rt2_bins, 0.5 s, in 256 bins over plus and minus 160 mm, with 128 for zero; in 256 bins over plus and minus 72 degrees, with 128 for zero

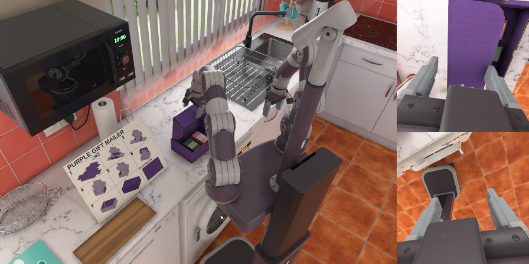R 275 -313 1181, 7 -1 -100, -1 -100 1, 80. L 551 -37 1132, 22 4 -97, -97 -10 -22, 82. Base. Camera -424 696 2137, 57 -45 -69, -61 -79 2

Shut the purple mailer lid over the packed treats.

0 128 128 128 128 128 128 38 104 125 110 128 125 134 106 128 128 128
